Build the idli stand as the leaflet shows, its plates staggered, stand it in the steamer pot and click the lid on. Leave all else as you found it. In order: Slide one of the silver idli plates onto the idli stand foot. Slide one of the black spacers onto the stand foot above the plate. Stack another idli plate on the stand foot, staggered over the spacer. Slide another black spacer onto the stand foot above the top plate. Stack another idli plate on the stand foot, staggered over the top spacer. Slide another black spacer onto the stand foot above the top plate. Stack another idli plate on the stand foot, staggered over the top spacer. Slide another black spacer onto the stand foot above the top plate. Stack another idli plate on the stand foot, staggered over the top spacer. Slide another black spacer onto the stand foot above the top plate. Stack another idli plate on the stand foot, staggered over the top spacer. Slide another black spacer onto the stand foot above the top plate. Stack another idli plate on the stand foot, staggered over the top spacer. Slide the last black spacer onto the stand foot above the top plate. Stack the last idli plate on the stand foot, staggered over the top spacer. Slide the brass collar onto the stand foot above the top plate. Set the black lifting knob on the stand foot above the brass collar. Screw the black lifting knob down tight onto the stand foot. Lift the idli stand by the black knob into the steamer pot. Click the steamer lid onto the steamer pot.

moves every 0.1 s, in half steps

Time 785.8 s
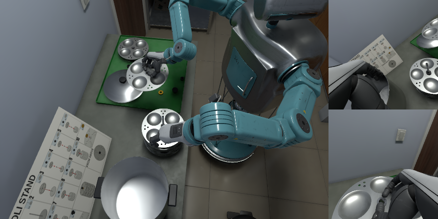C559 R479691405456584469442500582008t518531607i518561608m507545563e517636469 L507658313512599508599489490096t515512623i521394624m504394625e585645317

R528466405498468501500
R528470405498466501500
R530478402500466500500
R529488400500468500500
R531496399498468501500e514526445
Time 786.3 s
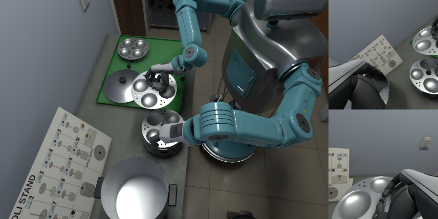C559 R488684379467584457421500561008t518531607i518561608m507545563e522636456 L507658313512599508599489490096t515512623i521394624m504394625e585645317

R529504400498468501500e504552447
R527510405498468501500e501566448
R522512420498474501500e504560455
R518510437498480501500e510544466
R512504465498488501500
